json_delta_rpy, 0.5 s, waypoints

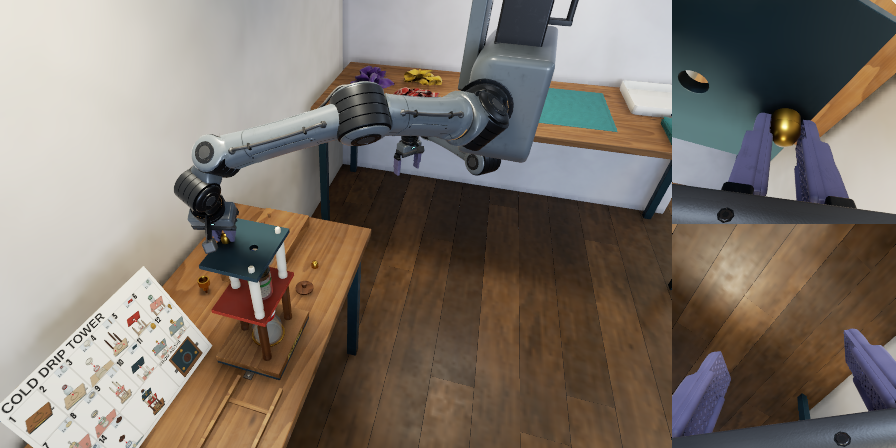R 329 -379 791, 0 0 -100, 58 82 0, 94. L 536 572 1097, 15 -41 -90, 94 34 0, 23. Base. Camera -25 1207 1763, 31 -72 -62, -92 -39 -1

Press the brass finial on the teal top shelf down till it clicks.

{"right": {"position": {"x": 0.1, "y": 0.0, "z": 0.0}}, "left": {"position": {"x": 0.3, "y": 0.7, "z": 1.2}, "rotation": {"roll": 0.6, "pitch": 0.3, "yaw": 1.5}, "grip": 0.40}, "base": {"forward": 0.0, "left": -0.1, "turn_left": 0.0}}
